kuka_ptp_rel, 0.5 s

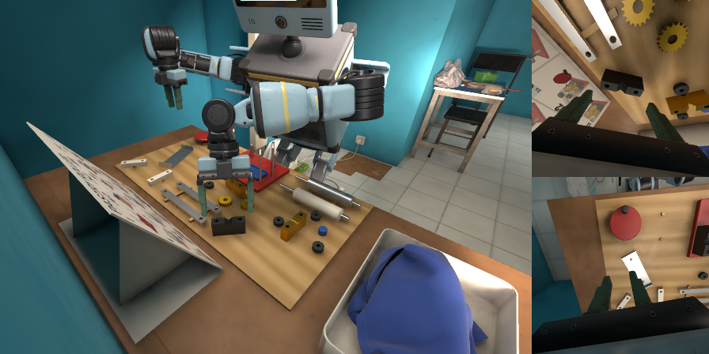R joints 142 71 -82 125 -71 106 -121, 400 -328 181, 0 0 -100, 3 100 0, 32. L joints 137 13 -105 74 -99 86 100, 662 105 85, 31 25 -92, -63 78 0, 94. Torso joints 267. Base. Camera 1002 401 470, -72 -42 -55, -51 86 2

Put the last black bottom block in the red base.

L: PTP_REL {A1 -2.39, A2 -0.33, A3 -1.25, A4 0.34, A5 -2.26, A6 -2.06, A7 1.21}
